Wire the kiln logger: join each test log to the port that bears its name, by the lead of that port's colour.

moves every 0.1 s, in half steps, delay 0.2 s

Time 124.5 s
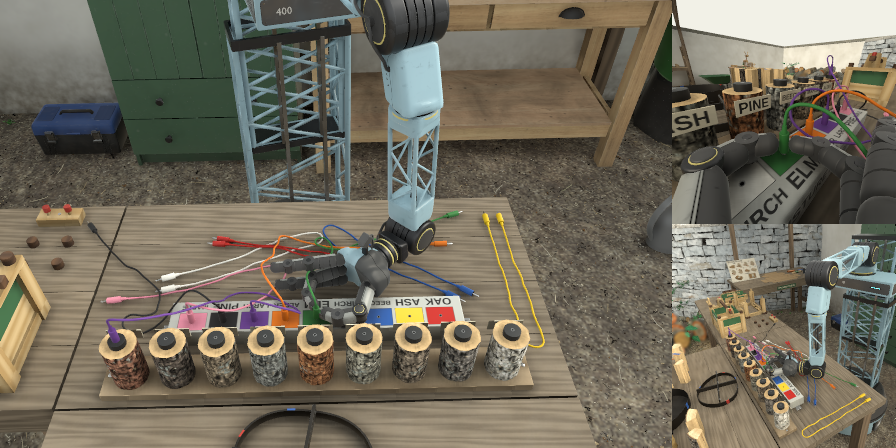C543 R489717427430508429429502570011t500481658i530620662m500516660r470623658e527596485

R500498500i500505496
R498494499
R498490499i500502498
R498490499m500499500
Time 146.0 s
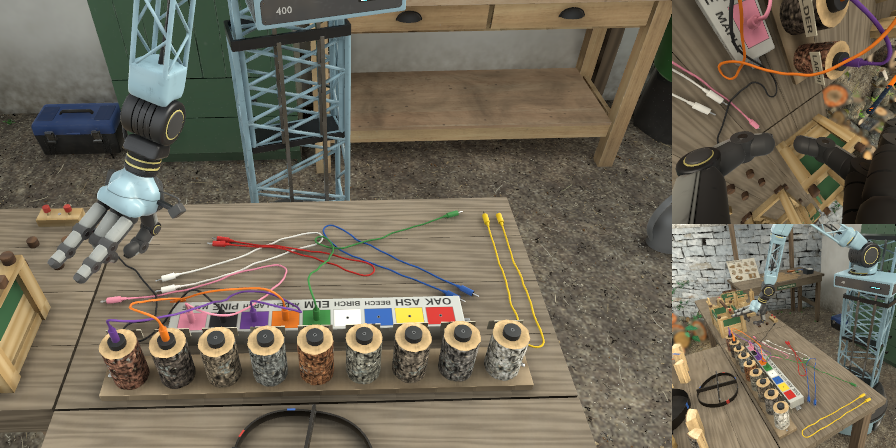C543 R397694441469588464467455417022t500477658i530625657m500522660r470622659e452526496

R465550514531456493500e395544518
R464566513527462492500
R470584511521470492500
R481574508513482494500
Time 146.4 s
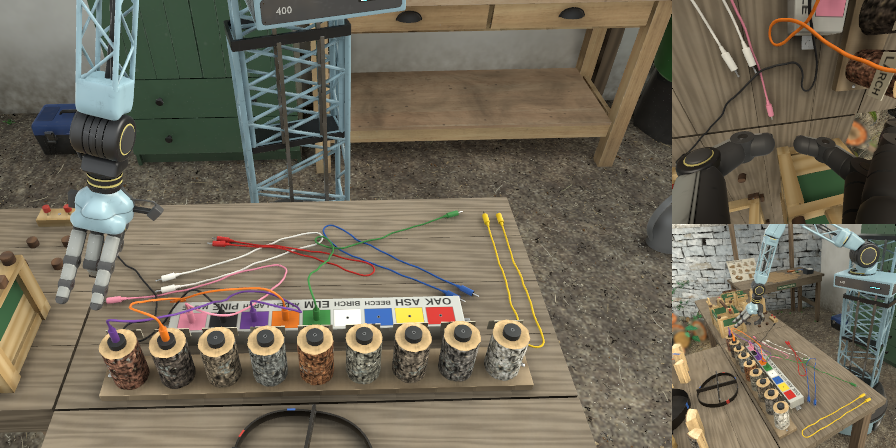C543 R388702445480596481496480402022t500477658i530625657m500522660r470622659e428533500

R495548504
R504522499
R504508499498500501500
R500500500
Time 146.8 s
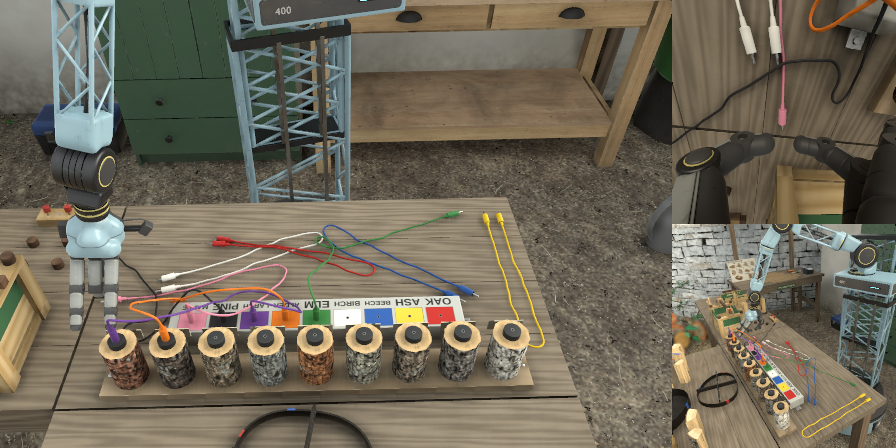C543 R382718447487599492514494401022t500477658i530625657m500522660r470622659e416546500

hold
hold
hold
R502510499
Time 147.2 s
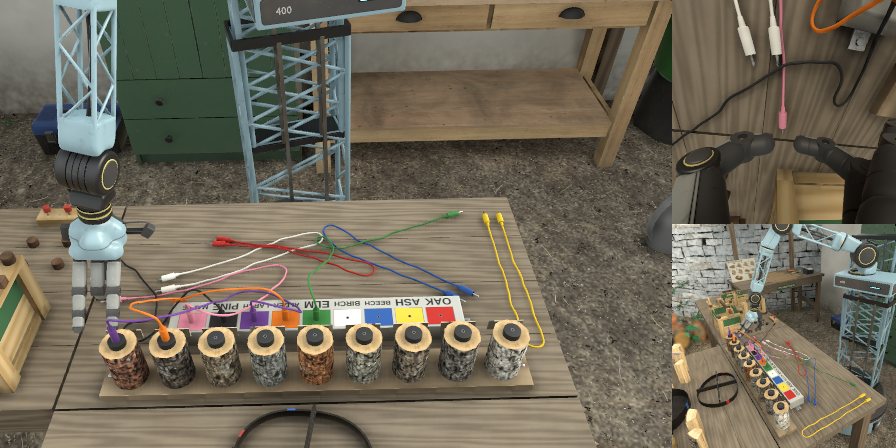C543 R383719447487599491514493401022t500477658i530625657m500522660r470622659e416547499

R504522499500498500500
R506536498
R504544499500498500500
R502542499
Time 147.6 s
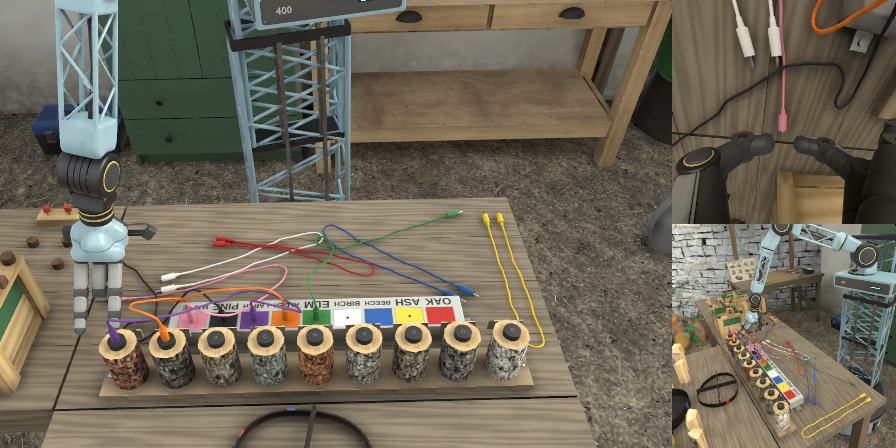C543 R383721447487599491515493401022t500477658i530625657m500522660r470622659e416549498

R502538501
R500526500
R500516500
R500506500
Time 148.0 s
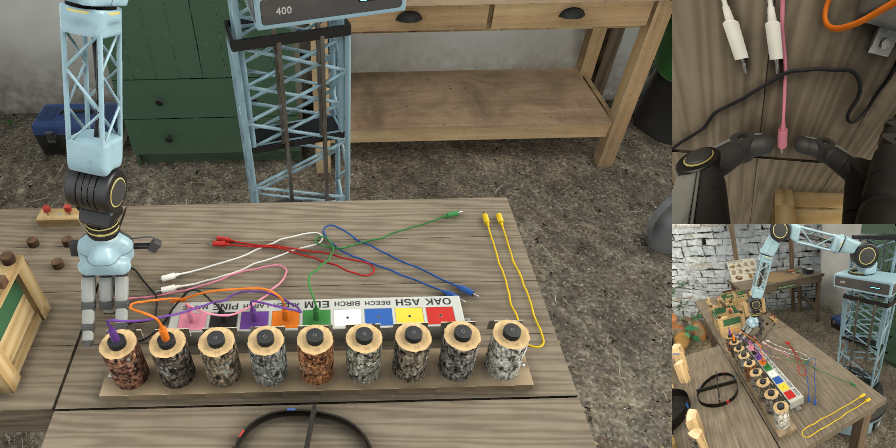C543 R384730447487599491515493401022t500477658i530625657m500522660r470622659e416556496

hold
Rt500499501
hold
Rt500500501m500498500r500503498
Rt500504501m500495500
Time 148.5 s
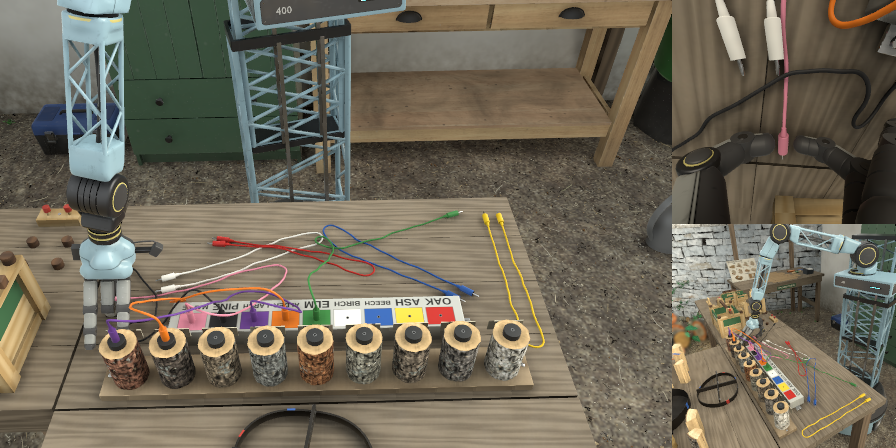C543 R384732447487599491516493401021t500477657i530625657m500522660r470622659e416558495

hold
Rm500495500
Rt500503500m500495500
Rt500503500m500495500
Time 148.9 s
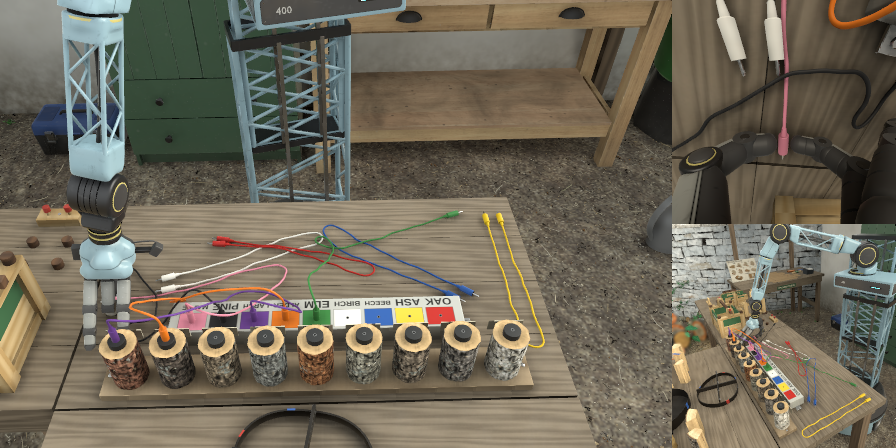C543 R384732447487599491516493401014t500480657i530625657m500518660r470624657e416558495

Rm500495500
Rt500503501m500499500
Rt500505497i500498502m500489493r500497503
Rt500513492i500495505m500478485r500493506
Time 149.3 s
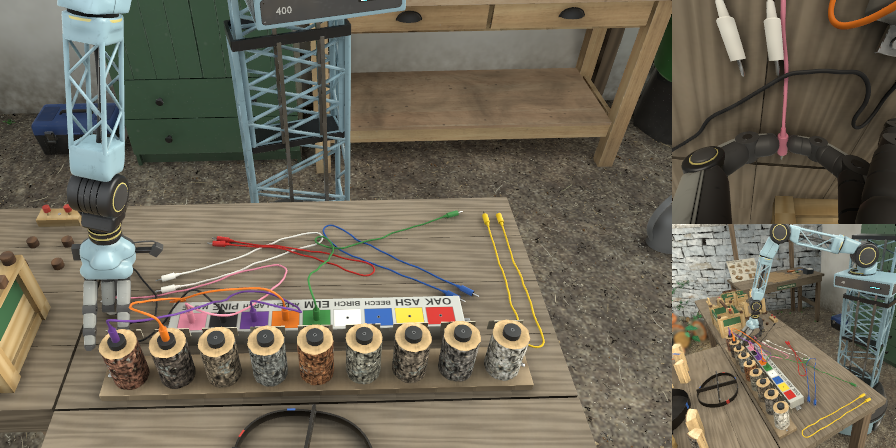C543 R384732447487599491516493401008t500482657i530625657m500513660r470625657e416558495

Rt500518488i500491508m500470477r500493506
Ri500491507m500471479r500492506
Rt500519489i500492506m500470479r500492506
Ri500492506r500492506
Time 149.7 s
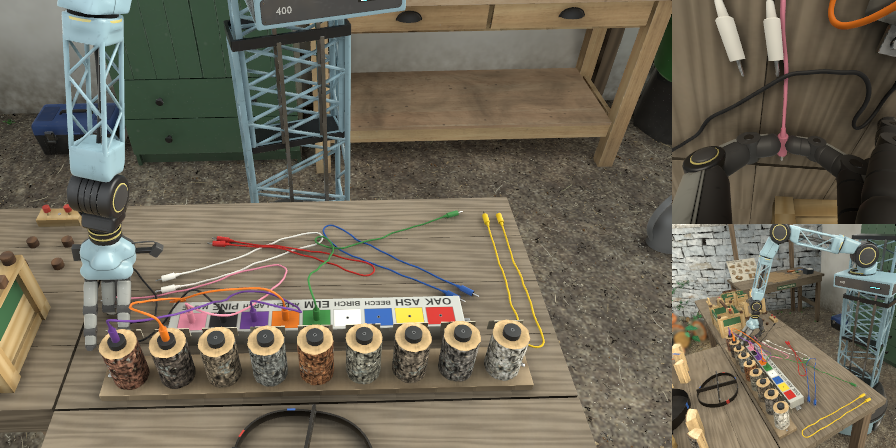C543 R384732447487599491516493401004t500484656i530619662m500511659r470618662e416558495

Rt500517490i500492505m500472481r500492505
Rt500519488i500492505m500468477r500492505
Rt500520488i500493505r500492505
Ri500492505r500492505
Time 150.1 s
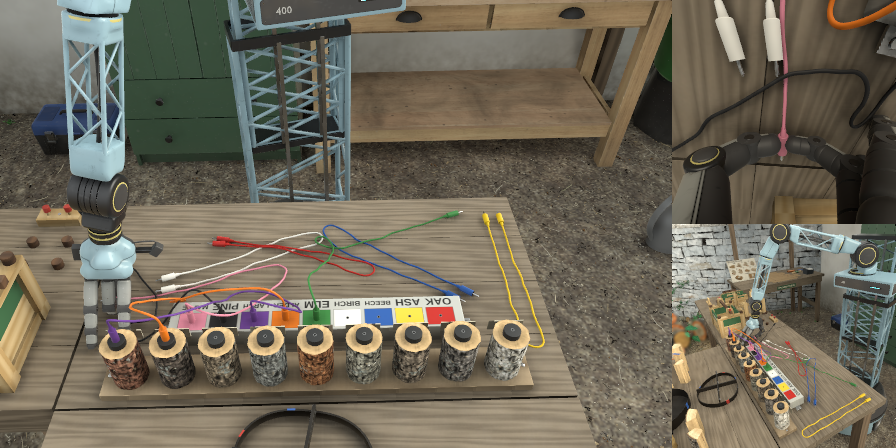C543 R384732447487599490515492401004t500484657i530612667m500511660r470609669e416558495

Rt500520487i500492505m500468476r500493504
Ri500495503
Ri500493504
hold
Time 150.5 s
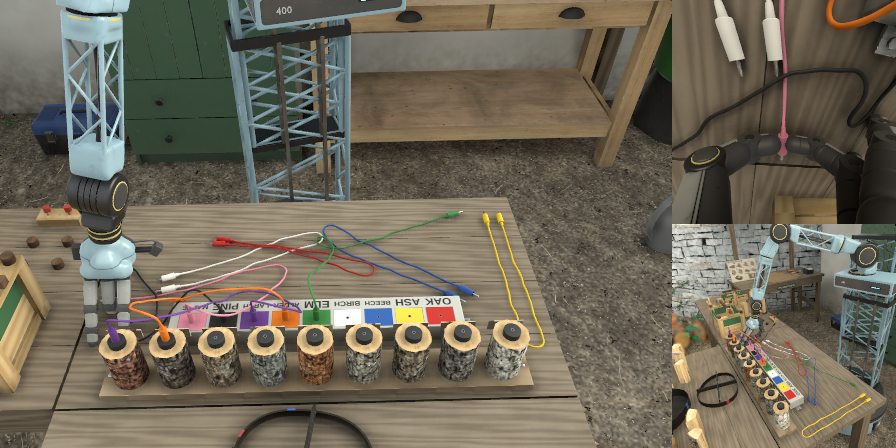C543 R384732447488599490515492402003t500484657i530610668m500511660r470600674e415558495

R501496502
R499480502i500492505r500498501
R500450500i500492505
R499412498t500519488i500493504m500469477r500498501
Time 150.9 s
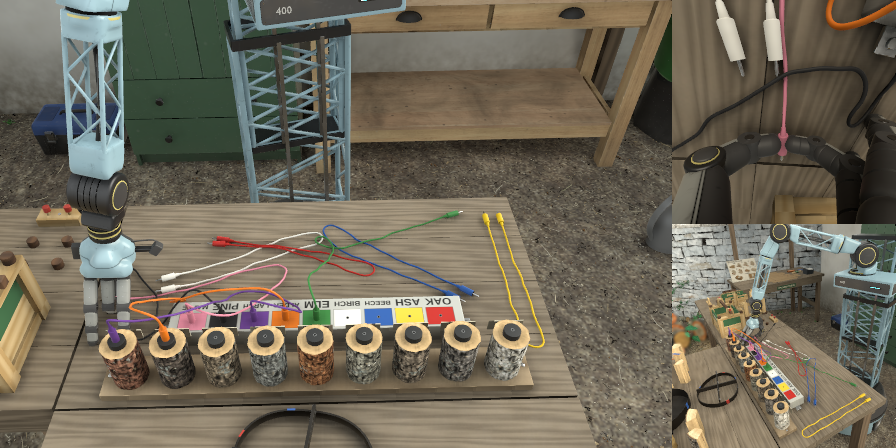C543 R384731447488599490515492402003t500484657i530607670m500511660r470599675e415558496

R502386499500502500500t500516490m500473482r500498501
R501374502494510502500t500514492m500477485r500498501
R504376501485524504500t500516491i500498501m500474483r500499500
R513388496473542508500t500518489m500471480
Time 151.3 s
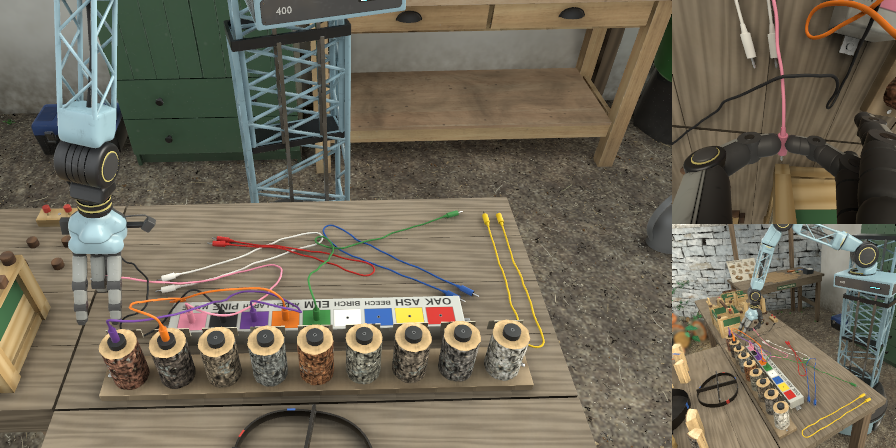C543 R384715447487599490515492401003t500484657i530600675m500511660r470597676e417543500

R522404491464554506500t500520487i500499500m500469476
R533420486457560504500m500468475r500499500
R541434482455560503500t500520486i500499500
R551446475450558500500i500498501
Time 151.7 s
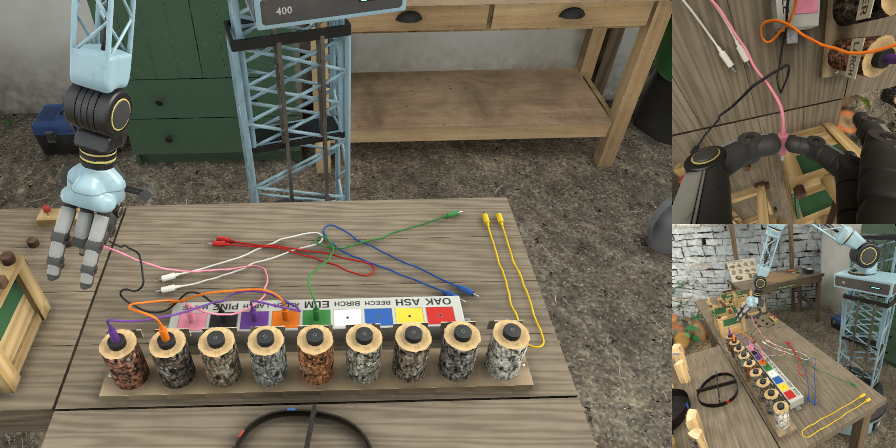C543 R386691446478595477488474404003t500484658i530598675m500511660r470596676e432522506

R561456468447558497500
R567470466444556493500
R572484462441552490500
R574498460438548487500
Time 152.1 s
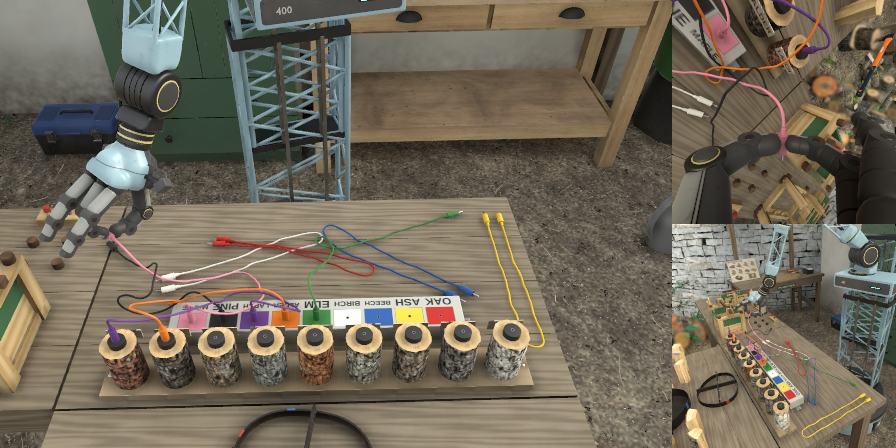C543 R398677439463581454446441440003t500484658i530596676m500511660r470595676e453515505

R576506459437544485500
R578510459434540482500
R578512459431536478500
R575514457430532475500
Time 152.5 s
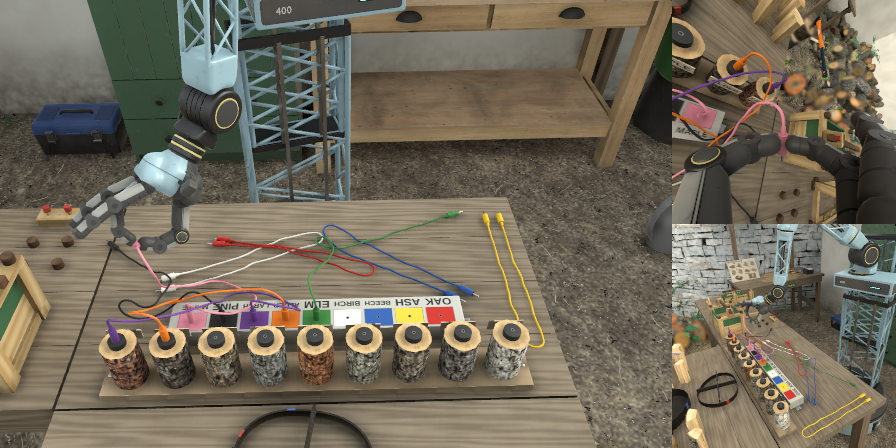C543 R414676431450560437427432493003t500484658i530596676m500511660r470595676e460520499

R575516457430526473500
R576518455428522473500
R578520452427518471500
R582524445431512472500
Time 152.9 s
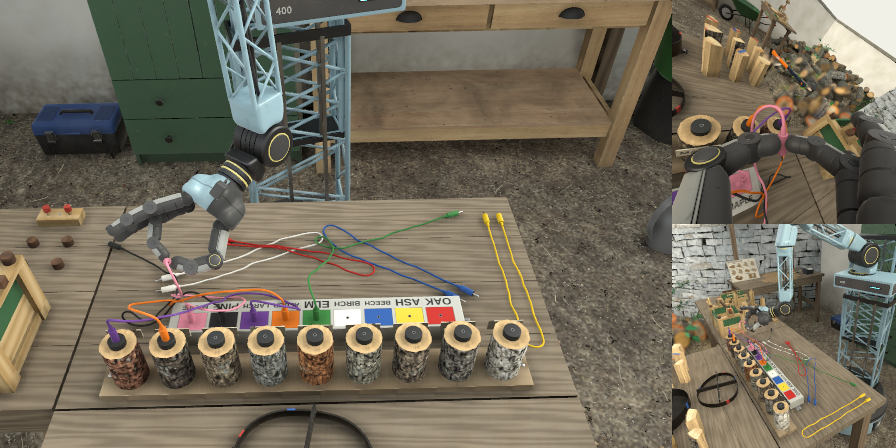C543 R427677423444539427420452536003t500484658i530596676m500511660r470595676e460535489

R578534440441506476500
R565548435460502485500
R541554440479500494500
R512546457
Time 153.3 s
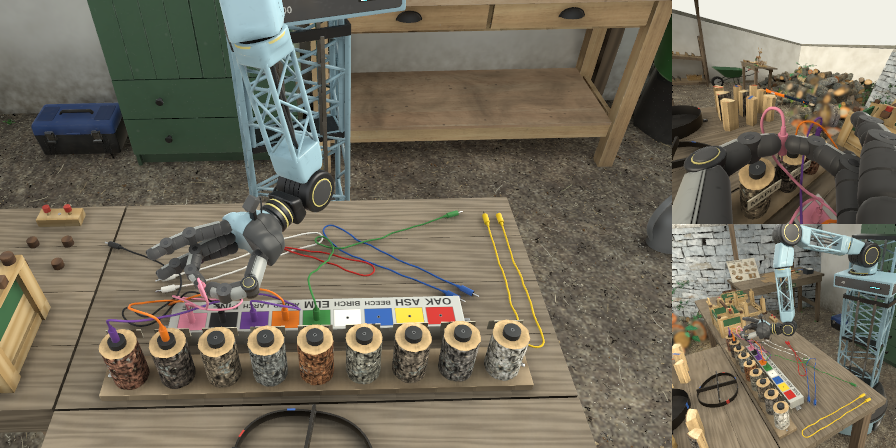C543 R445682410440511420420495559003t500484658i530596676m500511660r470595676e463559480

R497532476498498499500
R495516491
Rt500520487i500499500m500468476r500499500
Rt500517489i500497501m500472480r500497501
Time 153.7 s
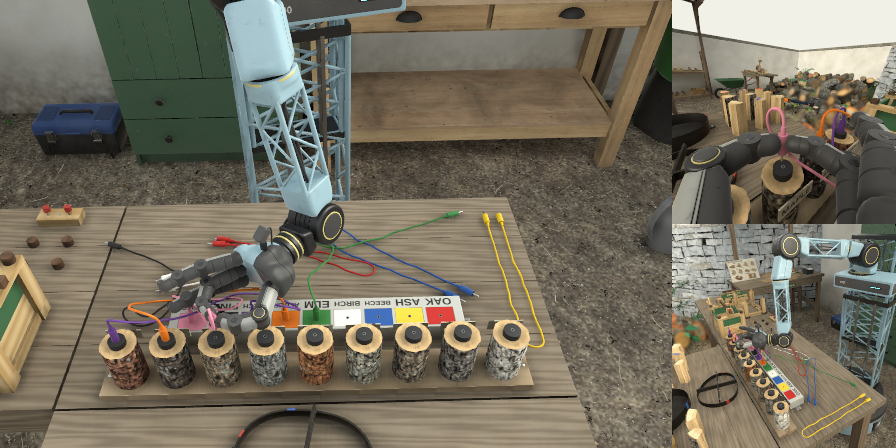C543 R448690402440507420420500560003t500484658i530596676m500511660r470595676e466573476

Rt500514492i500495502m500477485r500493503
R498502501t500510494i500495502m500482489
R498504501497500503500i500497501m500483490r500499501
R499506502493500506500i500501499r500503499
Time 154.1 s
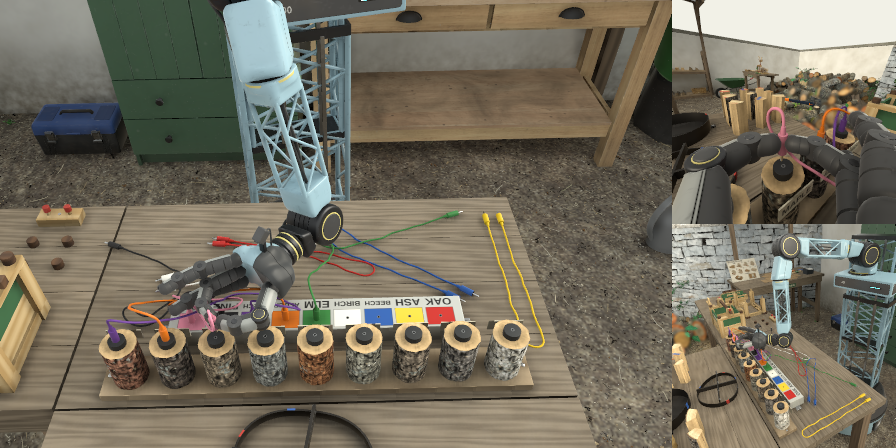C543 R448690402441508420420501559004t500484658i530592678m500511661r470590678e466573476

R501508502493500506500
R500506500495500506500i500503499r500503498
R500508500497500503500
R500510500
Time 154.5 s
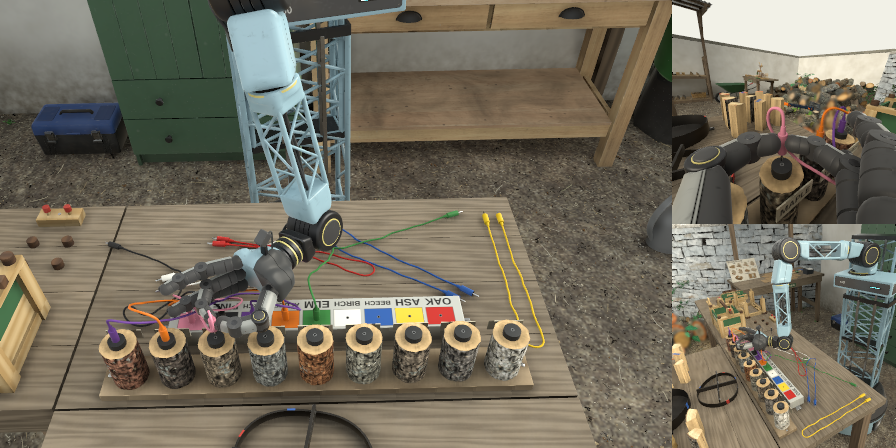C543 R448692402440502420420500560004t500484658i530592677m500511661r470592678e467577475

R498510499
R496508495i500501499r500502500
R499508498
R503508503
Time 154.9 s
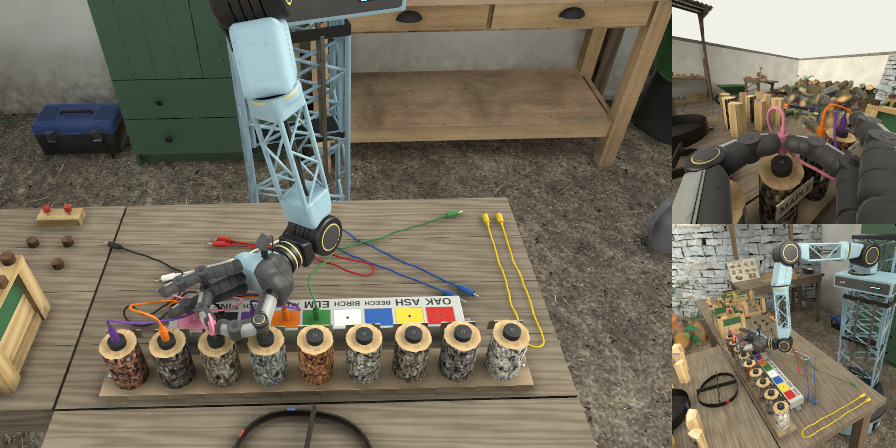C543 R447693402441501420420500559004t500484658i530593677m500511661r470593676e467580475

R504510505t500513493m500479487
R503510503t500515491m500476484
R503512503t500517489m500473481
R502514501t500519488m500471478
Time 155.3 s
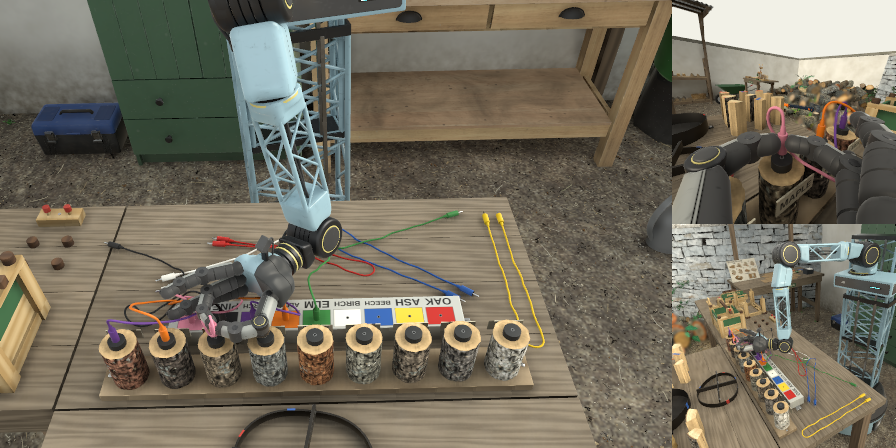C543 R447695402441501420420500559004t500484658i530594676m500511661r470595676e467581475

R502516501t500521486m500468475
R501516502m500467474
R501514502m500466474
R502512501t500521485
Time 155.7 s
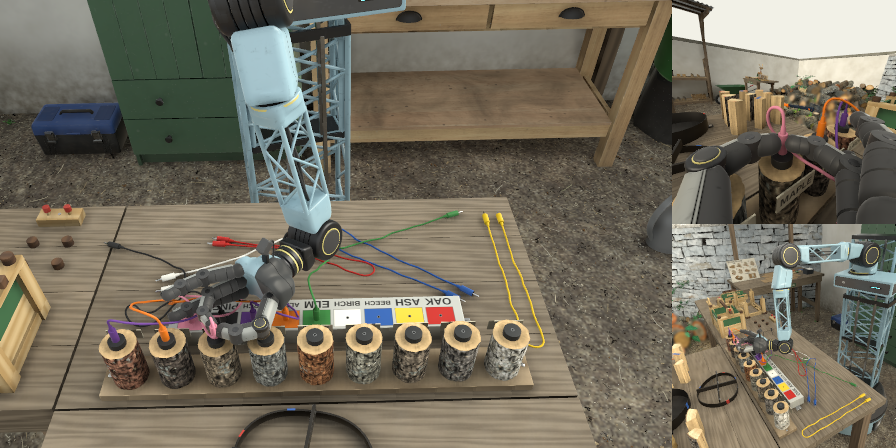C543 R447697402441501419419500559004t500484658i530594676m500511661r470595676e468583475

R502514501
R502516501
R500502500500500500500
hold
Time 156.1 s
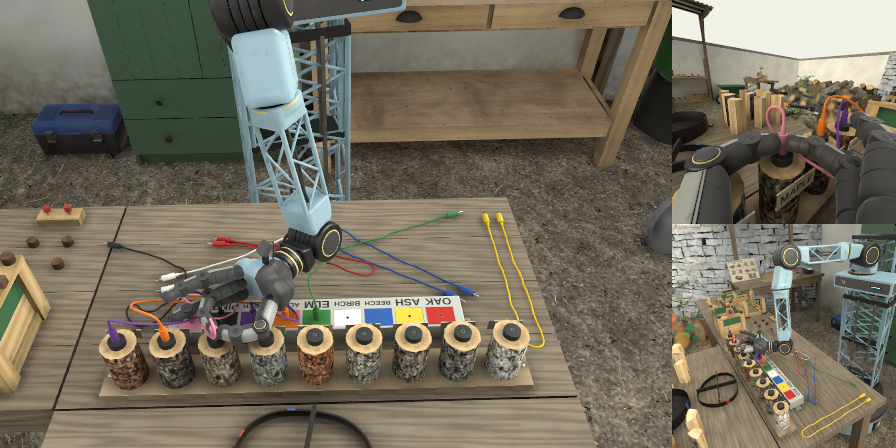C543 R447697402441501419419500559003t500485658i530594676m500511661r470595676e468584475

hold
R502502501
hold
hold
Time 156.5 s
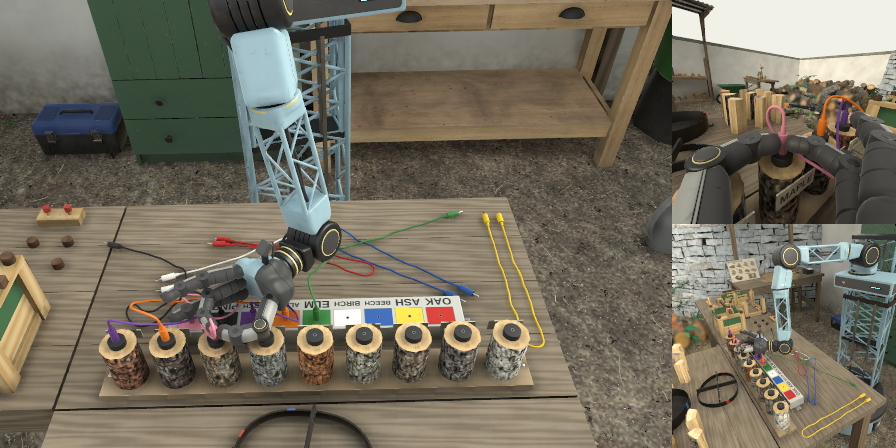C543 R447697402441501419419500559003t500485658i530594676m500511661r470595676e468584475

R503498503
R503496503t500516489i500507497m500474480r500506497
Rt500504495i500516491m500492492r500517491
R503496503t500494499i500522487m500508498r500527482
Rt500492500i500518489m500511499r500522484
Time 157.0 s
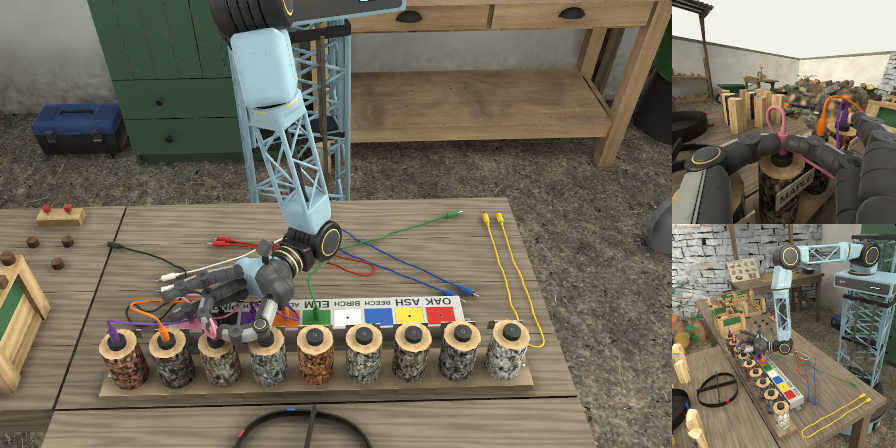C543 R447697402441501419419500559004t500484658i530598675m500511661r470598675e468583475

R506498505t500491500i500513491m500512500r500517487
R511498516t500495501i500510492m500506501r500513488
R520496532t500498500r500511490
R532492561
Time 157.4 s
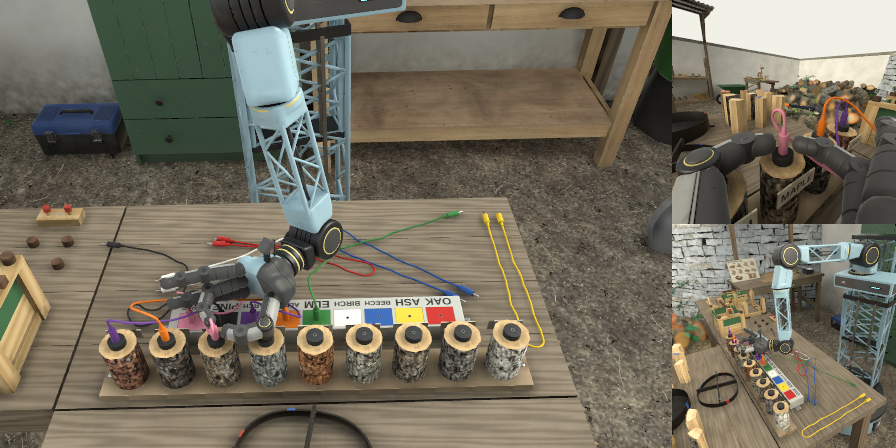C543 R448697402441501419419500559019t500478658i530618662m500520660r470621660e468583475

R536490587501502496500m500499500r500501500
R506498600510504483500r500495505
R468504597518506468500r500494506
R445508576524508453500
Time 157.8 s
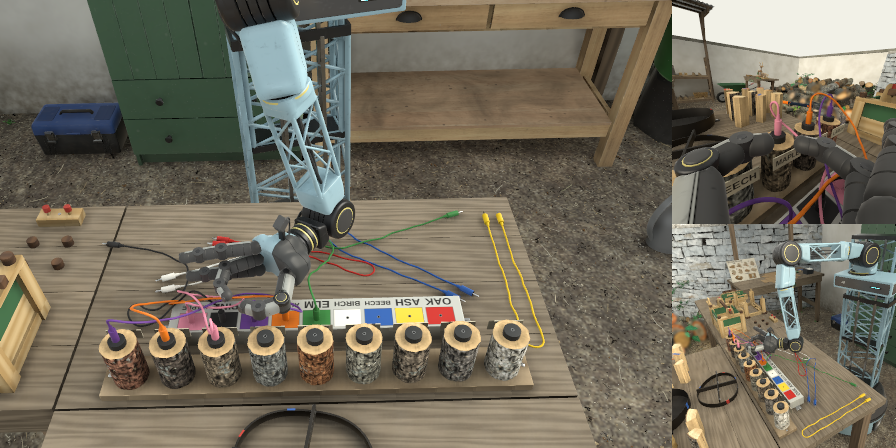C543 R455695418441504420419501559023t500476657i530624657m500522660r470630652e470580475

R443508556528512446500
R446508543531516443500
R445508539533518442500
R442508538534520444500
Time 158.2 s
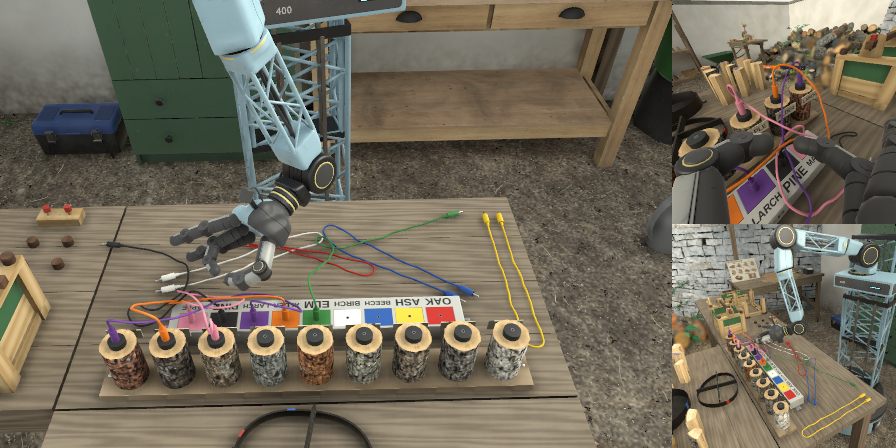C543 R444698433443538428427516566022t500476658i530625657m500522660r470625656e451564480

R442508536534522446500
R443510533535522448500
R452508527531520458500
R462506519526518467500
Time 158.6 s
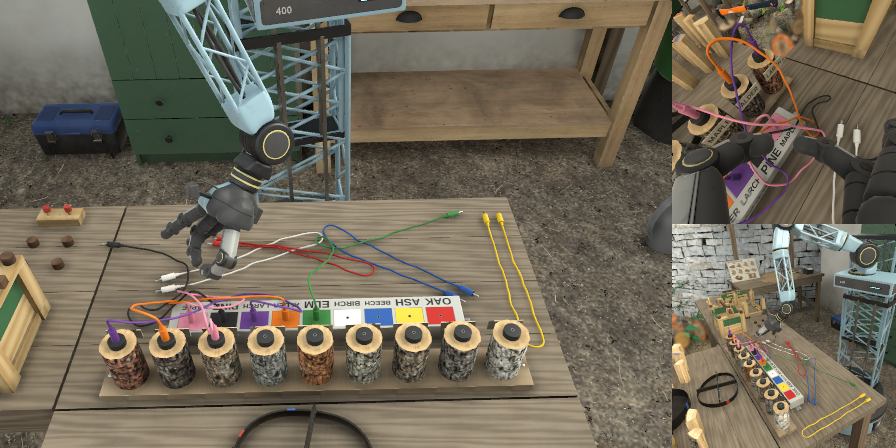C543 R433701441455573449447524581022t500476658i530625657m500522660r470625657e428545494

R469508515523516472500
R469508515522516475500e514470511
R469508515520514475500e524472503
R474506512519514480500e509484504
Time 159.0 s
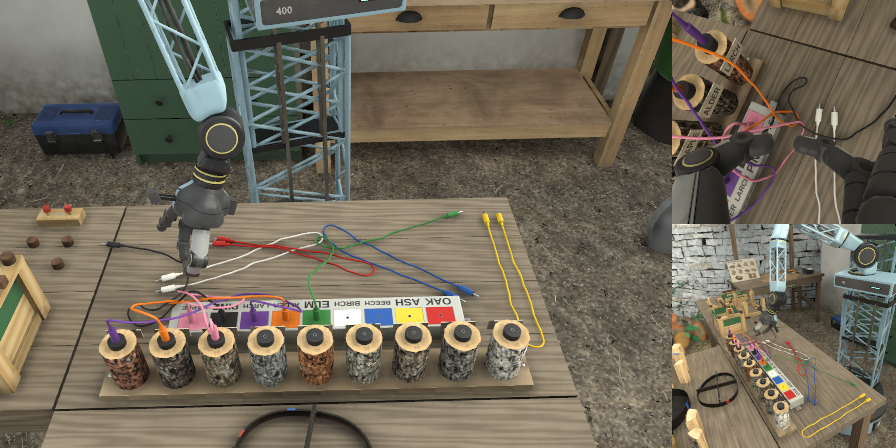C543 R425703447468590469464518591022t500476658i530625657m500522660r470625657e419535504

R476506511518512484500e480502510
R476508511516512485500e452516520
R479512512516512485500e431528528
R479512512516512485500e424536531
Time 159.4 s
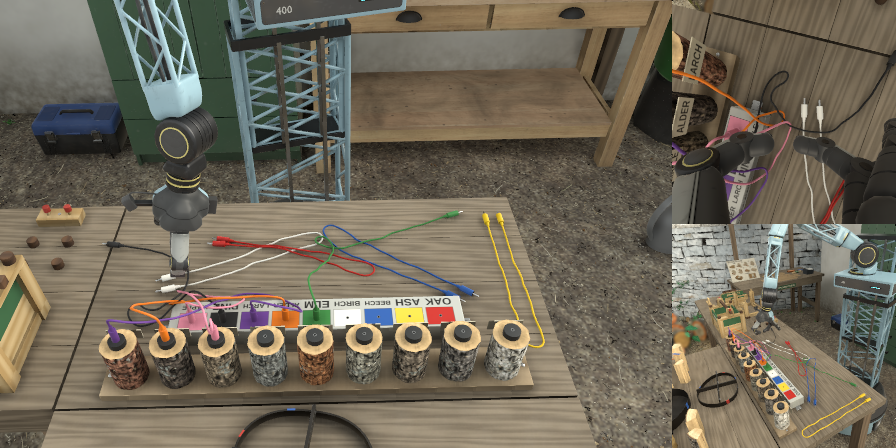C543 R420705449479596484475510596022t500476658i530625657m500522660r470625657e420532505

R479510512516512485500e426538532
R472524517520514482500e417560530
R459548524525518478500
R464558521522516481500
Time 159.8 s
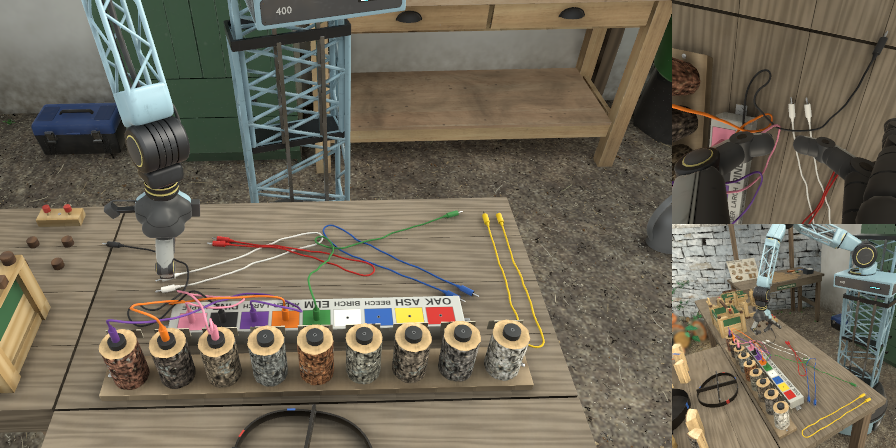C543 R415707452489599498485501599022t500476658i530625657m500521660r470625657e406539511

R482550511512508490500
R501528502
R502510501
R498502501
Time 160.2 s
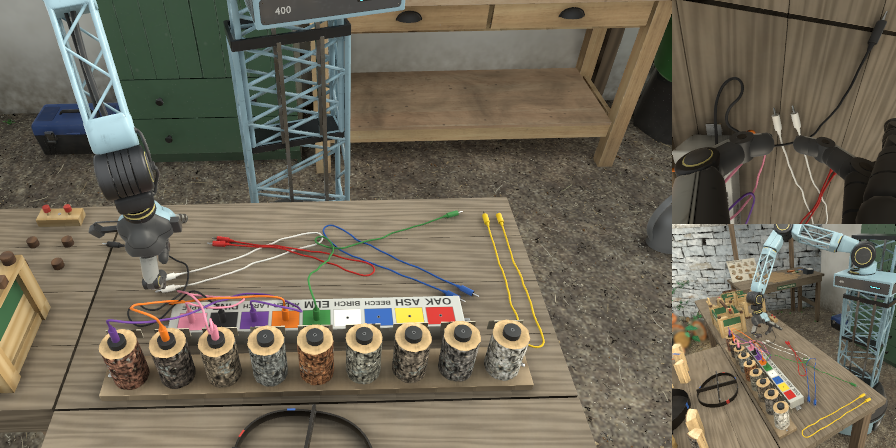C543 R410717456500599511493489599022t500476658i530625657m500521660r470625657e391555515

hold
hold
R502488501
R502470501
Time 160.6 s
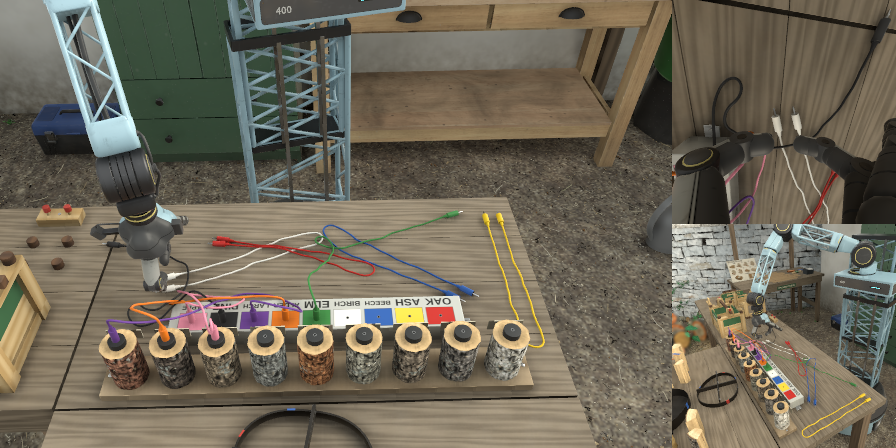C543 R410719456500599511493489599022t500476658i530625657m500521660r470625657e391557514

R527456498500504500500
R570452496500510500500
R607460494498518501500
R627476492498528501500
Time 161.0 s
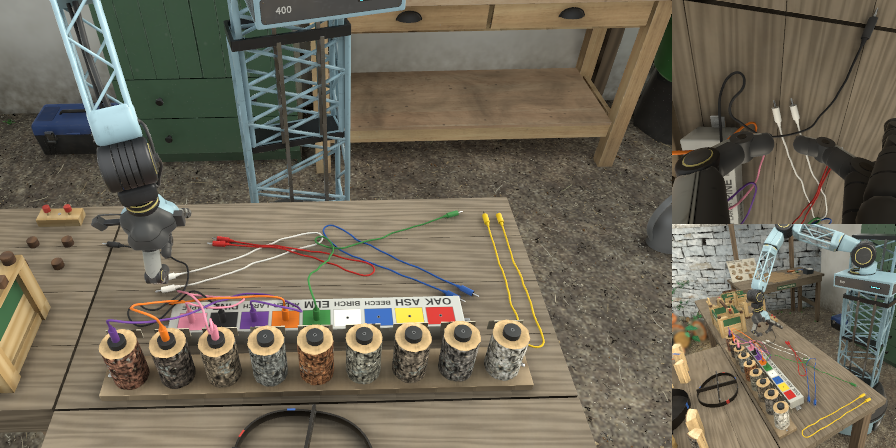C543 R412713456500599511495489599022t500476658i530625657m500521660r470625657e392552515

R633488492499536498500
R633496493499542498500
R631498493499546498500
R634500494499546498500
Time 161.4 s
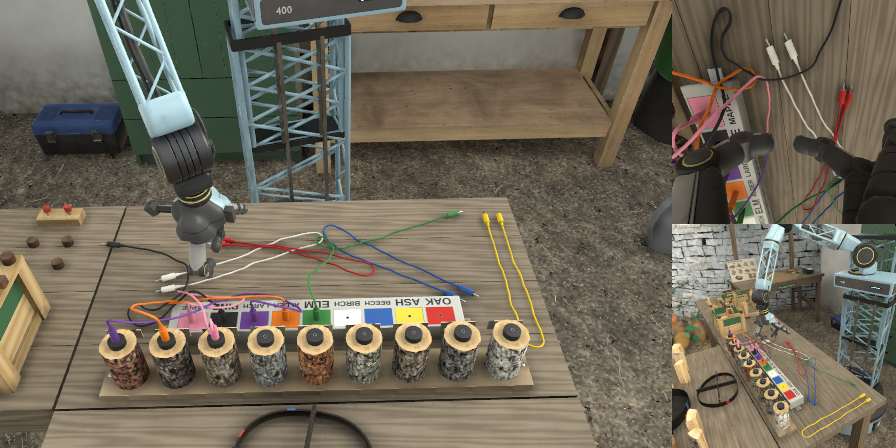C543 R441707454502600509518491598022t500476658i530625657m500521660r470625657e406544508

R634498494499546498500
R633498492499546498500
R634498494499546496500e604488463
R634500494501546496500e608490469
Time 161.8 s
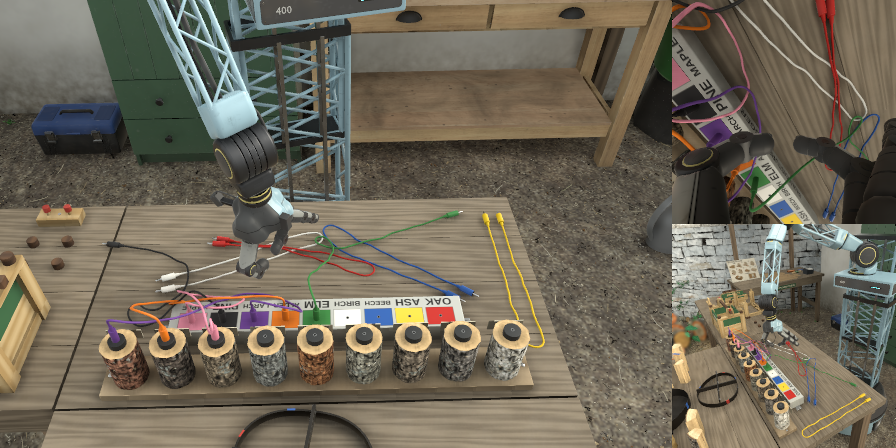C543 R470707453506600507551491586022t500476658i530625657m500521660r470625657e426540497

R633500492501546498500e607494473
R631498493501546498500e606496477
R634498494501546496500
R634498494503546495500
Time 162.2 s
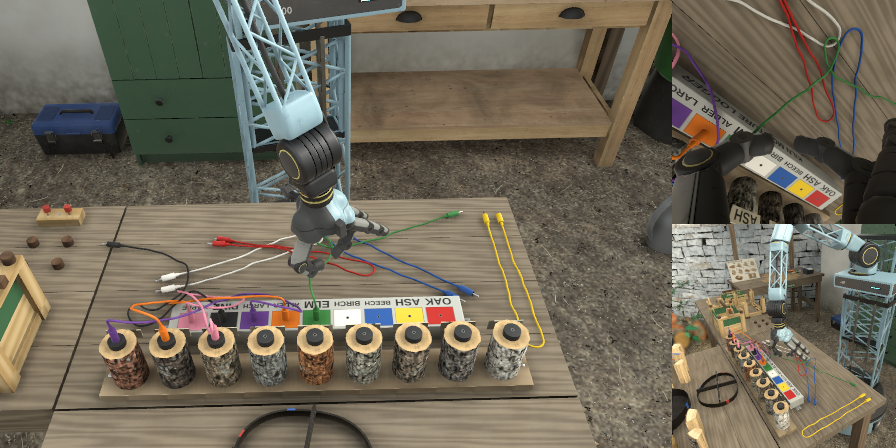C543 R495707452509599505574490566022t500476658i530625657m500521660r470625657e450538490

R633500492503544495500
R631500493503544495500e587512491
R631504493503540495500e572524489
R632508495503534497500e563536486
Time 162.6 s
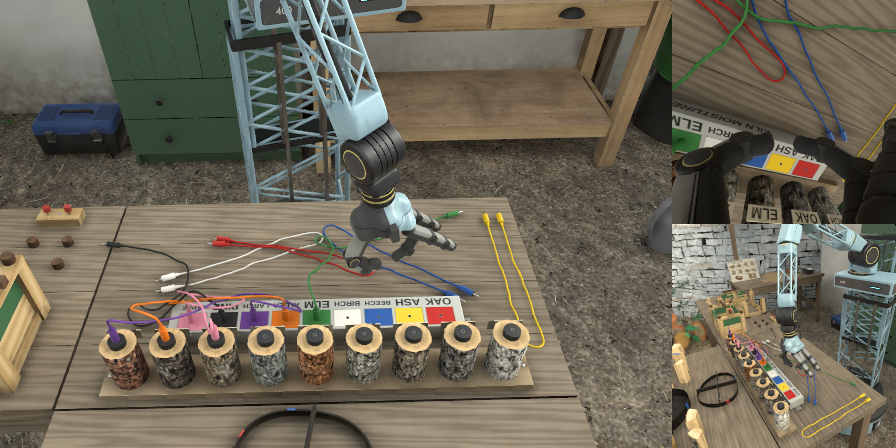C543 R528707450514599503594486533022t500476658i530625657m500521660r470625657e472538487

R621524494501526498500e566546485
R602542493499516498500e571550488
R568550497499508498500e557548490
R527544498e531538491
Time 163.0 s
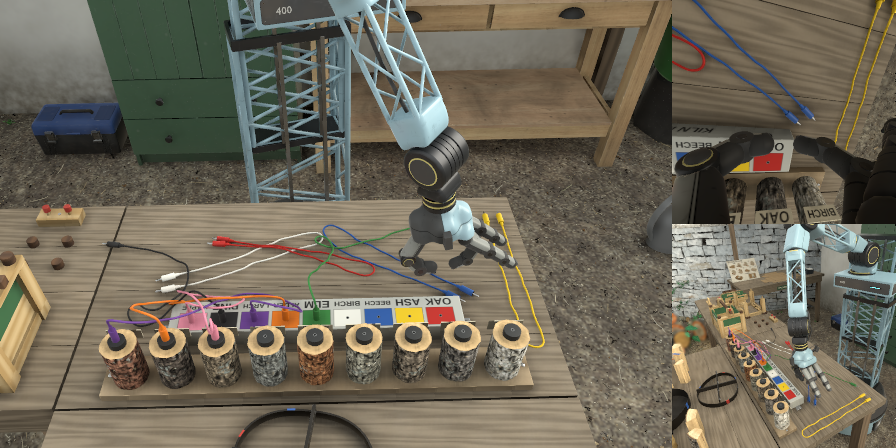C543 R552710449516599502598484511022t500476658i530625657m500521660r470625657e488545484

R502528499e508522493
R496512501e501508498
hold
hold
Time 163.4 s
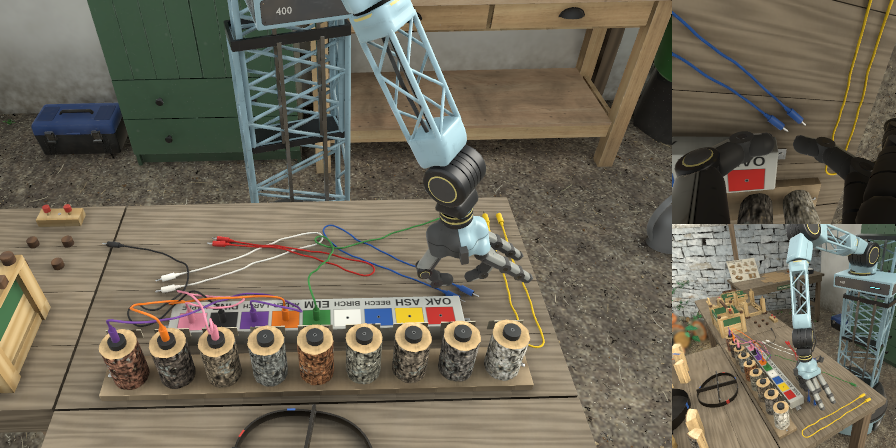C543 R561719449516599502598484507022t500476658i530625657m500521660r470625657e496554482

R498502501m500501500
R496510499t500497500m500503500
R496520501499498498500
R494532502499494498500
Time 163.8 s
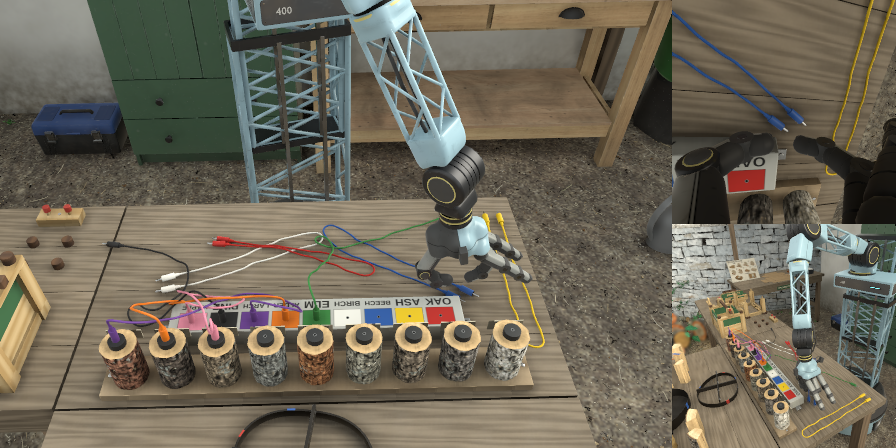C543 R561719449517599501598483507023t500476658i530625657m500522660r470625657e496554482

R494542502499494498500
R498542499
R500536500500498500500
R500524500
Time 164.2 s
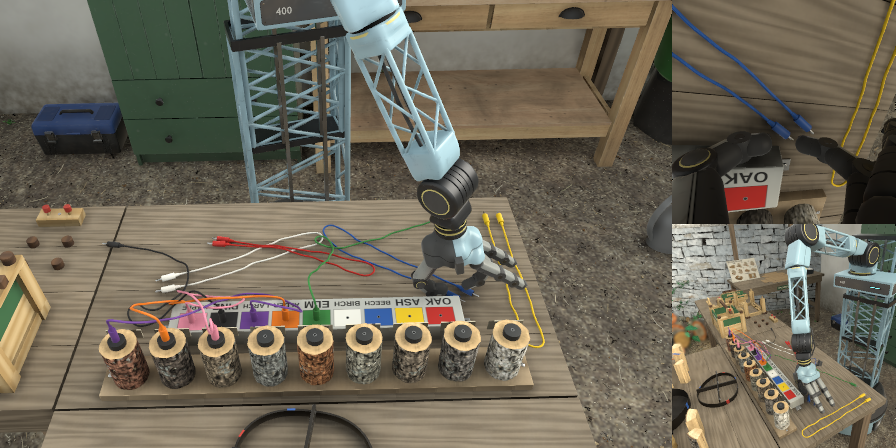C543 R560726449518598502598482510028t500473658i530625657m500524660r470625657e495559480

R500516500
R500506500
hold
hold
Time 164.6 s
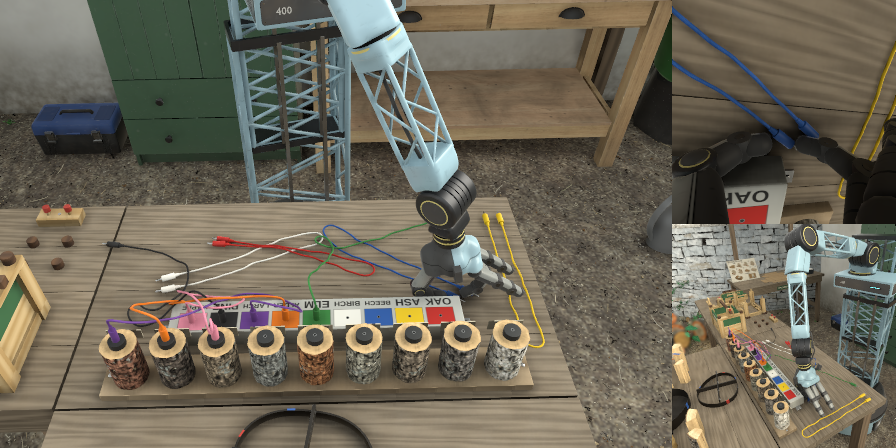C543 R560731449517598502598483511027t500474657i530625657m500524660r470625657e496564479

Rt500504501m500497500
Rt500506501m500495500
hold
Rm500495500
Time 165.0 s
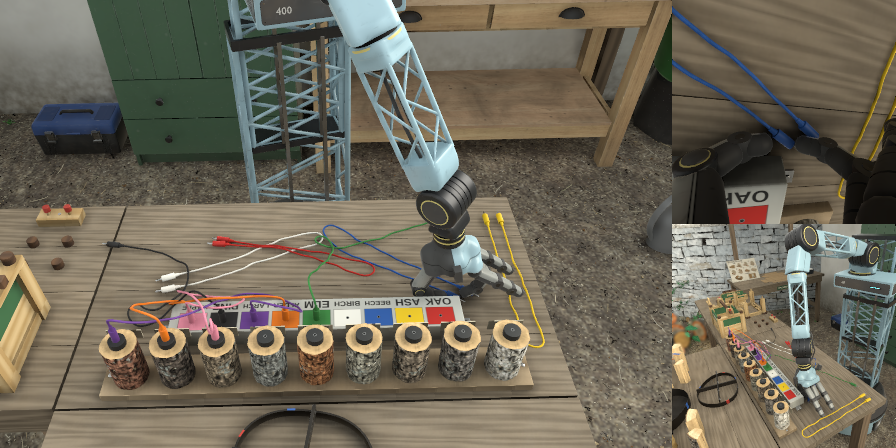C543 R560731449517598502598483511027t500474657i530625657m500524660r470625657e497564479

Rt500503500m500501500
hold
Rt500503500m500502500
Rt500503500
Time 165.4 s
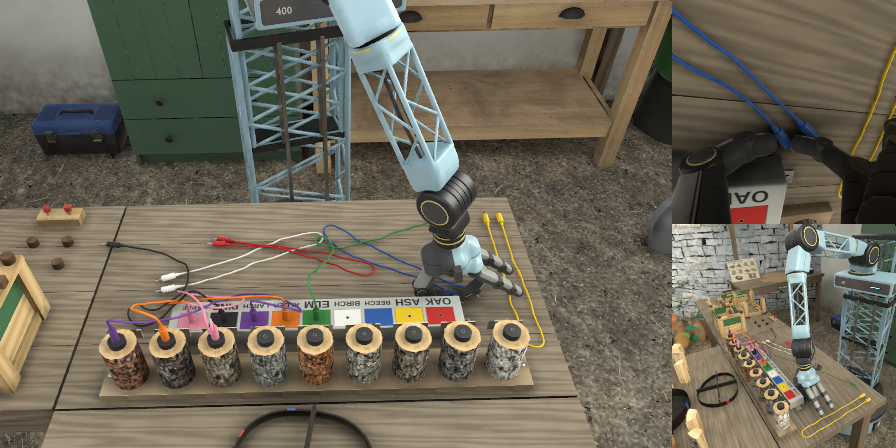C543 R560732449517598502598483511017t500480657i530625657m500520660r470625657e497564479

hold
Rt500503500
Rt500503500
hold
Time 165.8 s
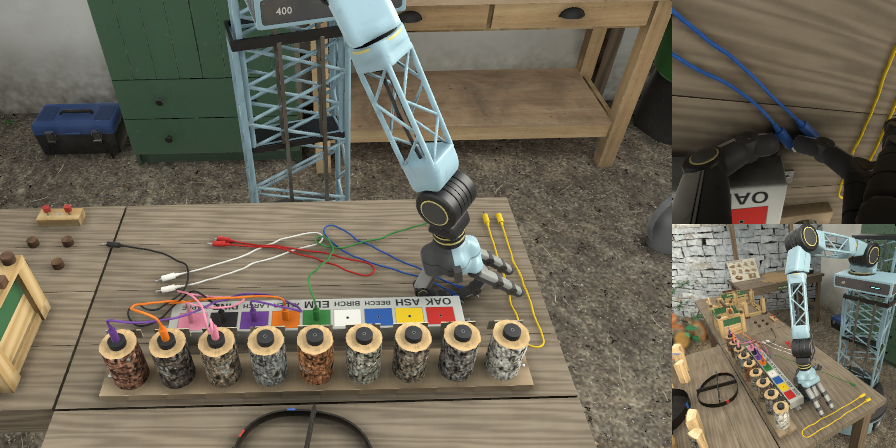C543 R560732449517598502598482511016t500482657i530625657m500521660r470625657e497564479

Rt500503500
hold
Rt500503500
hold
